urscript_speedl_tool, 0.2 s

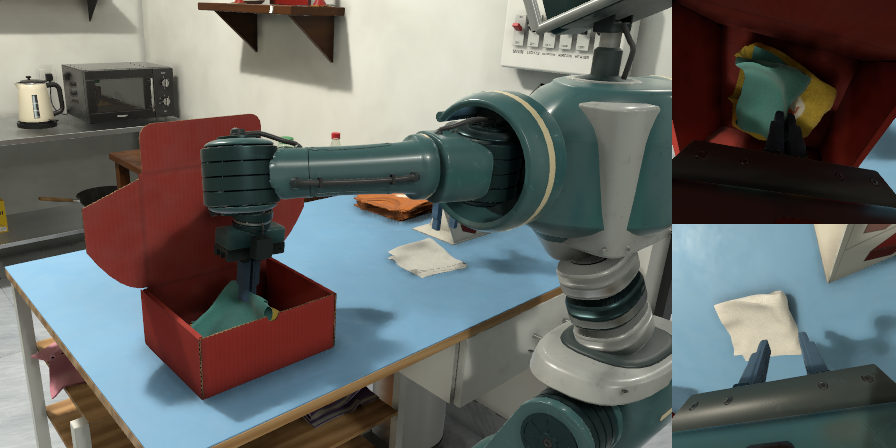R 271 481 1379, -3 100 -2, 87 4 50, 40. L -139 473 965, -7 100 -4, 77 8 63, 3. Base. Camera 570, 1 33 94, 100 -3 0

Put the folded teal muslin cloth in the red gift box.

speedl(in_tool([0.000, 0.000, 0.000, 0.00, 0.00, 0.00]), a=5) # right
rq_move(162) # right
speedl(in_tool([-0.002, 0.001, -0.001, -0.03, 0.01, -0.01]), a=5) # left
rq_move(255) # left
set_base([0.000, 0.000, 0.00])
